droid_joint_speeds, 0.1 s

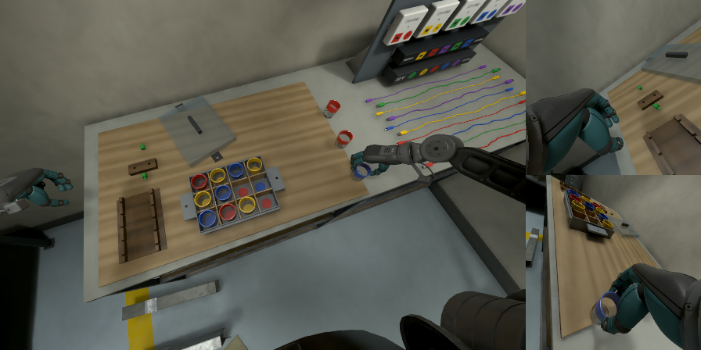R joints 95 103 -120 112 109 -38 -52, 378 -452 71, 1 -1 -100, 72 70 0, 46, tips 15 16 124, 24 77 125, 6 77 125, -10 40 65. L joints 67 82 -71 109 67 -55 32, 546 420 200, 0 0 -100, -100 1 0, 27, tips 15 -26 124, 23 -68 125, 6 -68 125, -10 -40 66. Torso joints 417. Base. Camera 216 -20 698, 38 -14 -91, -34 -94 0

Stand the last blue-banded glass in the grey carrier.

[0.00, 0.00, 0.00, 0.00, 0.00, 0.00, 0.00, 0.69, 0.000, 0.010, -0.001, 0.000, -0.011, -0.002, 0.000, -0.012, -0.002, 0.000, 0.001, -0.018, 0.00, 0.00, 0.00, 0.00, 0.00, 0.00, 0.00, 0.71, 0.000, 0.000, 0.000, 0.000, 0.000, 0.000, 0.000, 0.000, 0.000, 0.000, 0.000, 0.000, 0.000, 0.000, 0.000, 0.00]
